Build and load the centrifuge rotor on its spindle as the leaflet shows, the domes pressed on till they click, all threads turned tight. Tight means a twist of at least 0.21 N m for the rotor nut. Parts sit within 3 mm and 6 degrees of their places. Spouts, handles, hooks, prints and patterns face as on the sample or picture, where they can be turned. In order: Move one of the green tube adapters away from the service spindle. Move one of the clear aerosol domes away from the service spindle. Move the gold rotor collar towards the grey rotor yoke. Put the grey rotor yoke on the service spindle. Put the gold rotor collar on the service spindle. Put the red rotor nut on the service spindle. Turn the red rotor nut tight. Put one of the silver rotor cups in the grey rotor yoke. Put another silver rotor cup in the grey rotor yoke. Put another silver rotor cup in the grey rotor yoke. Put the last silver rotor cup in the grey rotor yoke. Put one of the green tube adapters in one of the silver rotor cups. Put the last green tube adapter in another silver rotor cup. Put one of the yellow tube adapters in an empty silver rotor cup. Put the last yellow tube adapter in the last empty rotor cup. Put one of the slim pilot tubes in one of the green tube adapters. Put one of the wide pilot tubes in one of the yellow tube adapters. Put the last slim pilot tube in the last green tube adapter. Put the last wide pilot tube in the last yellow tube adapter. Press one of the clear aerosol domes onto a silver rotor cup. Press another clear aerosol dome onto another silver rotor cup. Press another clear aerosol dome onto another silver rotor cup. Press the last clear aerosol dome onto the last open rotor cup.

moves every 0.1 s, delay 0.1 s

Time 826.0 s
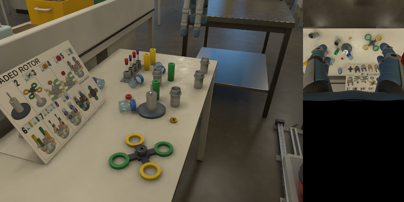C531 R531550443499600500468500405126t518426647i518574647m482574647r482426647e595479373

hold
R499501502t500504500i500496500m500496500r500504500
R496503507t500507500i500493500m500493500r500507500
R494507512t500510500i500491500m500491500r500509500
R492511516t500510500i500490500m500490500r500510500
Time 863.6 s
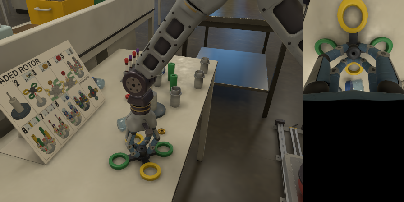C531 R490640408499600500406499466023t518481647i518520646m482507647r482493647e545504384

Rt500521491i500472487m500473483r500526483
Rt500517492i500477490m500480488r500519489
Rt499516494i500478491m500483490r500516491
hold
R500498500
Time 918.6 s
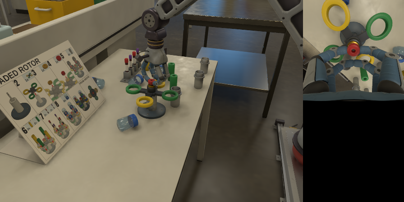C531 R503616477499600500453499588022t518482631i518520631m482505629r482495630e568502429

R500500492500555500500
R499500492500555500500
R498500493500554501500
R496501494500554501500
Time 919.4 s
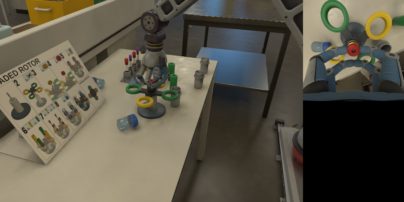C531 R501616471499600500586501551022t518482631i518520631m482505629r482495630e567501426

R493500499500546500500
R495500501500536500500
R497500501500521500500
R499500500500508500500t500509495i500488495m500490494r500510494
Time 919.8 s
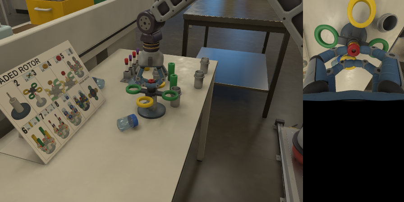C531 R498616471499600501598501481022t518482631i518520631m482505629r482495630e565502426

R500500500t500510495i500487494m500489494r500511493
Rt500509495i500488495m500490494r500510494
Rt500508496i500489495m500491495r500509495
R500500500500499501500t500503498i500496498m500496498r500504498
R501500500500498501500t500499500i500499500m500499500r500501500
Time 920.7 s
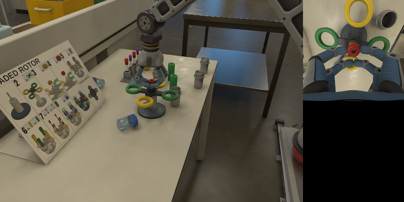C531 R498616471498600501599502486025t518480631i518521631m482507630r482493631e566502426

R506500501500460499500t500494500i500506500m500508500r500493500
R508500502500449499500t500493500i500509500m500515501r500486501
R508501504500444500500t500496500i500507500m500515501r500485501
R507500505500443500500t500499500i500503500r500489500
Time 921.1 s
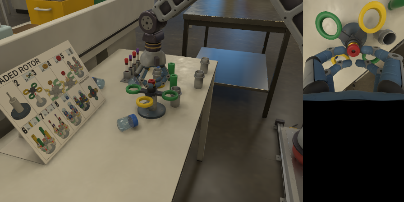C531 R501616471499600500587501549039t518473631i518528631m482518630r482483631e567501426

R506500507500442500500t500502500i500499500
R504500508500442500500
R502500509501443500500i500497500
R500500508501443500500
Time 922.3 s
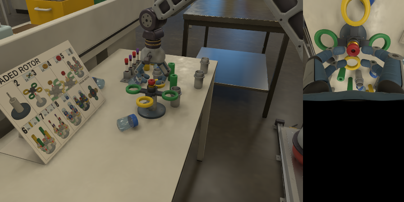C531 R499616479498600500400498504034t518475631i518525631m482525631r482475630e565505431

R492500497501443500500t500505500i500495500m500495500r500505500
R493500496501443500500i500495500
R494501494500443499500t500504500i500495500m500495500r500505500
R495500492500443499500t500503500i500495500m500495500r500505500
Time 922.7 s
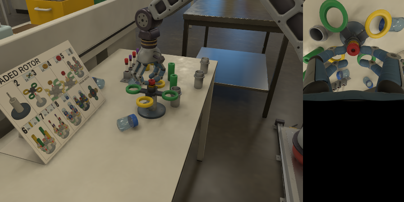C531 R496616478499600500432499427026t518479631i518521631m482521631r482479630e563506430

R497500493500451500500i500500499m500495500r500505500
R499500495500462501500t500498499i500501499m500495500r500505500
R500500497500478500500m500495500r500505500
R500500499501492500500t500498500m500495500r500505500
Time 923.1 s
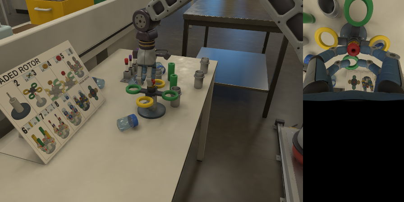C531 R494616475499600500491500400026t518479631i518521631m482515631r482485630e563506429

Rm500495500r500505500
R500500500500500500500m500495500r500505500
Rm500495500r500505500
Rm500495500r500505500
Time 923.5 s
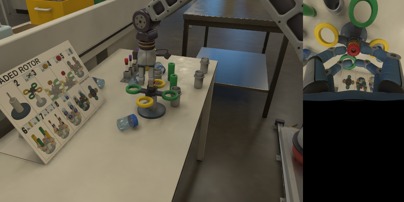C531 R494616475499600501494501400028t518478631i518522631m482509631r482491631e563505429

Rt500504499i500498499m500499499r500501499
R500500500500501500500t500507497i500493497m500495496r500505496
R500500501500503500500t500510496i500488495m500491493r500509493
R500500502500511500500t500509496i500487494m500490493r500510493
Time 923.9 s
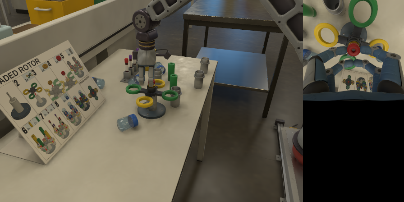C531 R494616475499600501493501400024t518481630i518521630m482506629r482494629e563506429

R501499503500521500500t500510496i500486494m500489494r500511494
R502500505499535500500
R503500507499547500500
R504500507500552500500
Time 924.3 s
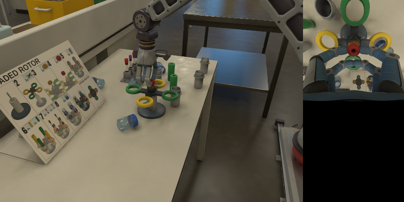C531 R495616477499600500454499411022t518482630i518520630m482506629r482494629e563506430

R506500505500553500500
R507500504500554500500
R507500503500555500500
R507500501500554501500
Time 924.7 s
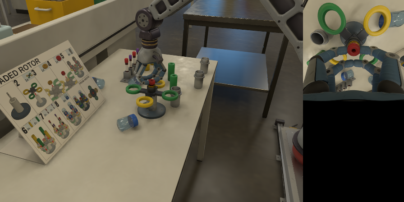C531 R498616479499600501404499472021t518482630i518520630m482506630r482494629e564505431

R508500499500554501500
R507500498499554500500
R506500497499554500500
R505500495500555500500
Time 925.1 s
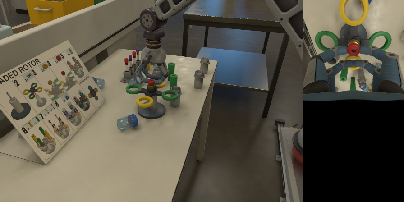C531 R501616479499600500413499550021t518482631i518519630m482506630r482494629e567503430

R504500494500555500500
R503500493500554501500
R501500492500554501500
R500500492500555500500
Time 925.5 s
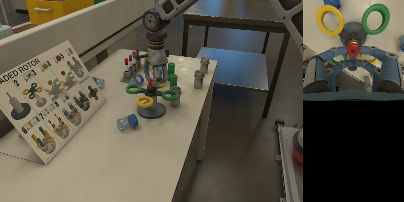C531 R503616476498600501477499597021t518482631i518519630m482506630r482494629e568501428

R498500492499555500500
R497500493499554500500
R495500493500554500500
R494500494500554500500
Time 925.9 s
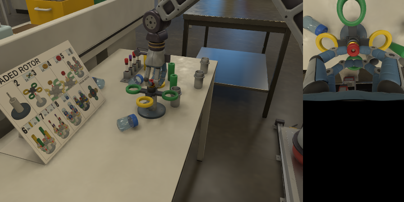C531 R503616472499600500555501584021t518482631i518519630m482506630r482494629e568501427

R493500496500554500500
R492500497500554500500
R491500499499554501500
R492500500499547501500
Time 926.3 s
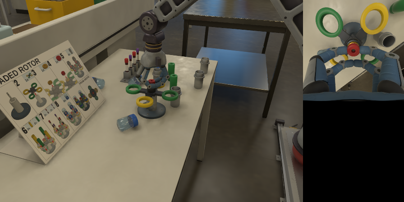C531 R500616470499600501596501528021t518482631i518519630m482506630r482494629e566501426

R494500501500538500500
R496500501500523500500
hold
hold
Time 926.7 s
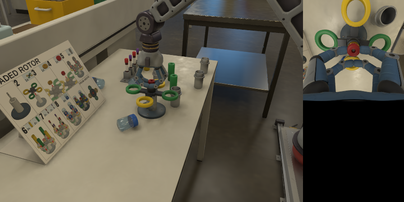C531 R497616470499600500596501471021t518482631i518519630m482506630r482494629e565503426

R500500501500499500500t500508496i500489496m500490495r500510495
R500500501500498500500t500503498i500495498m500496498r500504498
R501500500500496500500t500499500i500499500m500500499r500500499
R501500500500493500500i500500499m500501500r500499500
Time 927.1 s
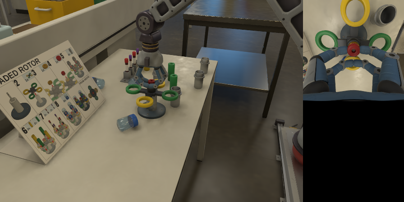C531 R497616471499600500596501473022t518482631i518520631m482506630r482494630e565502426

R502500500500484500500t500499500i500501500
R504500500500472500500m500501500r500499500
R507500501500459500500t500498500i500501500m500502500r500498500
R508500502500449500500t500495500i500505500m500507500r500493500
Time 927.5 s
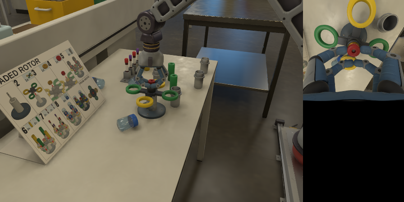C531 R499616471499600500600501497026t518480631i518522631m482507630r482493630e566502426

R508500503500444500500t500491500i500509499m500514500r500486500
R507501504501444500500t500494500i500508500m500515501r500485501
R506501506501444500500t500499499i500504500
R504500508500443500500t500503499i500500501
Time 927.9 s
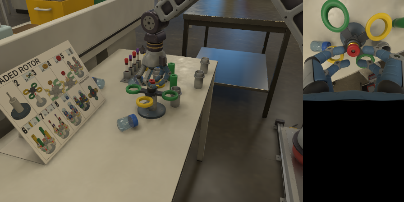C531 R502616472499600501564500577041t518472631i518529630m482521631r482479631e568501427

R503500509500443499500i500498500
R501500508501444500500i500497500m500501500
R499500508500444500500t500500501i500497500r500499500
R497500508500443500500i500497500
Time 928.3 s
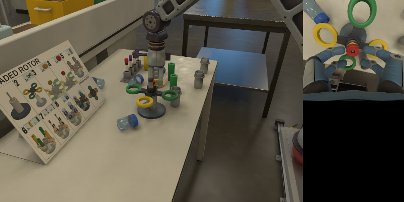C531 R503616476498600501485499599037t518475630i518528631m482524631r482476631e568502429

R496500508501443500500
R494499507501444500500
R493500505500444499500
R492500503500444499500
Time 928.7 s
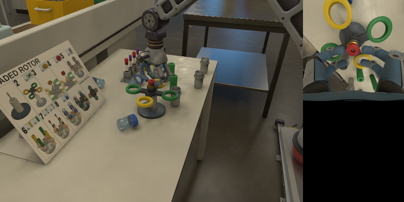C531 R501616479499600500416499554035t518475631i518525631m482525631r482475631e566504431

R492500501501443500500
R491500500501443500500
R492500498500444500500
R492500496500444500500
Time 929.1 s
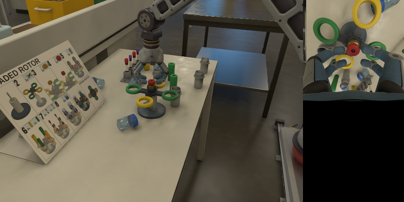C531 R497616479499600501404499472035t518475631i518525631m482525631r482475631e564506431

R493500495500444500500
R494500493500443500500t500502500i500498500m500498500r500502500
R496500492501443500500t500505500i500495500m500495500r500505500
R498500492501444500500i500495500m500495500r500505500
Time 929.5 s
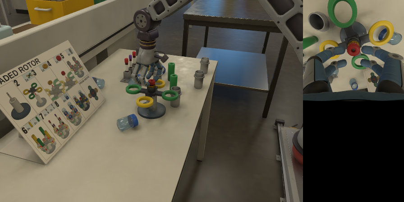C531 R495616477499600500458499409033t518476631i518524631m482524631r482476631e563506429

R500500492500444500500t500504500i500495500m500495500r500505500
R501500492500445500500i500498500m500495500r500505500
R502500493501453500500t500503500i500500499m500495500r500505500
R502500495501464500500t500503500m500495500r500505500
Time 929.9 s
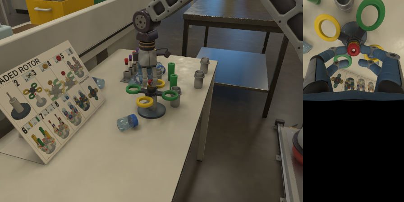C531 R495616473498600500537501407024t518480631i518521631m482517631r482482631e563505428

R502500498500480500500t500499500m500495500r500505500
R501500499500493500500t500498499m500495500r500505500
Rm500495500r500505500
Rm500494500r500505500
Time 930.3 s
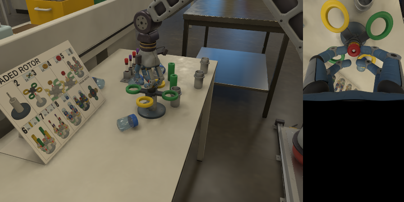C531 R495616472498600501559501420026t518480631i518522630m482512631r482487631e564504427

Rm500494500r500505500
Rm500495499r500505499
Rt500504499i500497499m500498498r500503498
R500500500500501500500t500507498i500492497m500494495r500506495
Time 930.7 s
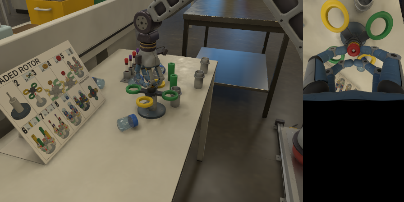C531 R495616472498600501559502420026t518479630i518522630m482506631r482493631e564504427

R499500501500504500500t500510496i500488494m500490492r500510492
R499500502500513500500i500488494m500490493r500510493
R498500503499525500500t500509496i500487495m500488494r500511494
R498499505499540500500i500487495
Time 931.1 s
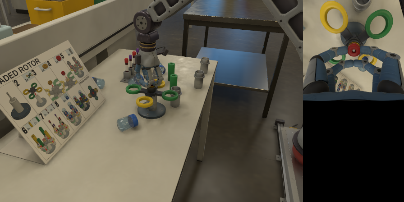C531 R495616473498600501547501412021t518483630i518520630m482506629r482494629e563505428

R498500508500551500500
R500500509500556500500i500487494m500489493
R501500508499557500500
R503500508499557500500
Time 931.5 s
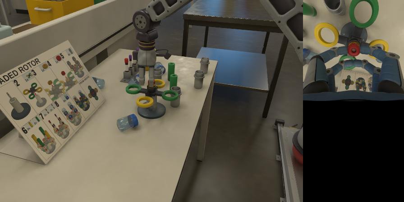C531 R495616476499600500474500403021t518483631i518520630m482505630r482494630e563506430

R504500507500557500500
R506500506500557500500
R507500504500558500500
R508500503499558500500
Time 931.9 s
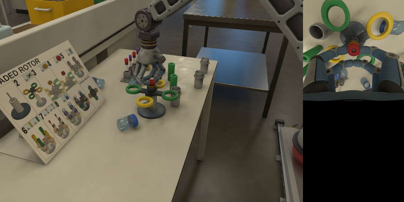C531 R497616479499600500410499456021t518483631i518520630m482505630r482494630e564505431

R508501501499557501500
R508500499500557500500
R507500497500557500500
R506500495500557500500
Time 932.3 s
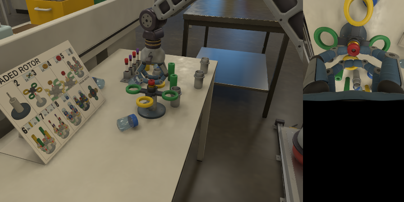C531 R500616479499600500404499530020t518482631i518519630m482505630r482494630e566504431

R505500494500555500500
R503500495500542500500
R501500497500528500500
R500500498500521500500
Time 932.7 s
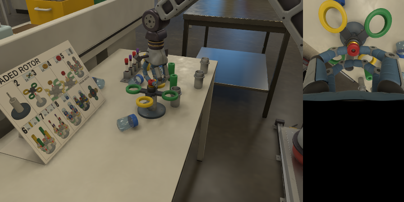C531 R503616477499600500455499589020t518482631i518519630m482505630r482494630e567502429

R499500501500491500500
hold
hold
hold
